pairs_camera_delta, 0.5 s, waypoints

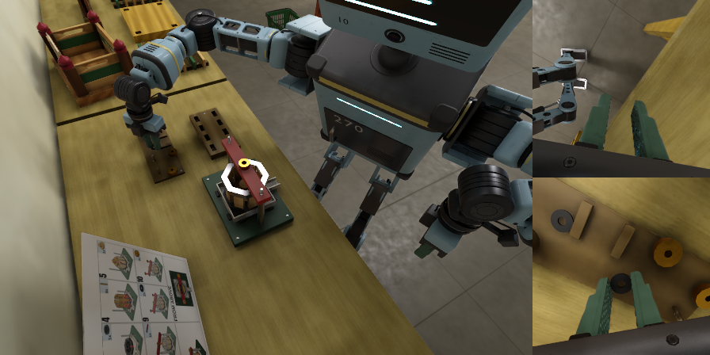R -370 -107 954, -3 62 79, 93 31 -20, 22. L 345 152 635, -3 61 79, -68 56 -46, 24. Base. Camera 1566, 3 -61 -79

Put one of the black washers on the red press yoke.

R: position x=+133 y=+26 z=-125 rotation rx=+1.1 ry=+0.7 rz=+0.1 grip=-22 | L: position x=+0 y=+0 z=+0 | base forward=+0 left=+0 turn_left=+0.0
